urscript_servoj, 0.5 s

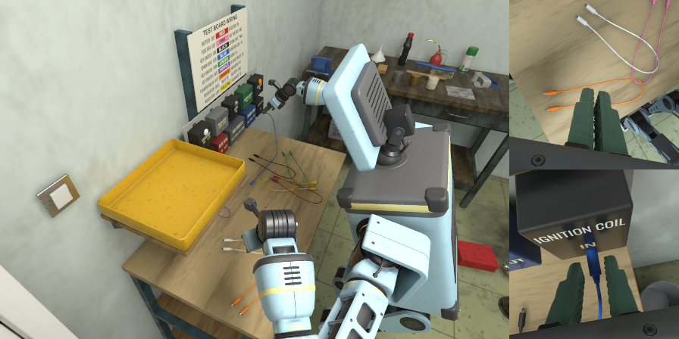R joints 113 54 -88 56 88 -51 1, 720 -516 176, 63 1 -77, 3 -100 0, 22. L joints 118 87 -64 140 -74 83 -164, 353 300 276, 34 -28 -90, -64 -77 0, 4. Torso joints 426. Base. Camera 143 738 981, 34 -67 -66, -89 -46 1
servoj([1.9728, 0.9366, -1.5276, 0.9791, 1.5299, -0.8919, 0.0201]) # right
rq_move(205) # right
servoj([2.0647, 1.5251, -1.1229, 2.4448, -1.2910, 1.4492, -2.8633]) # left
rq_move(247) # left
set_torso([0.426])
set_base([0.000, 0.000, 0.0000])

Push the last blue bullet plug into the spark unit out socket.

servoj([1.9744, 1.0950, -1.5425, 1.3681, 1.6366, -0.8988, -0.1295]) # right
rq_move(184) # right
servoj([2.0638, 1.5242, -1.1238, 2.4439, -1.2923, 1.4488, -2.8634]) # left
rq_move(239) # left
set_base([0.000, 0.000, 0.0002])
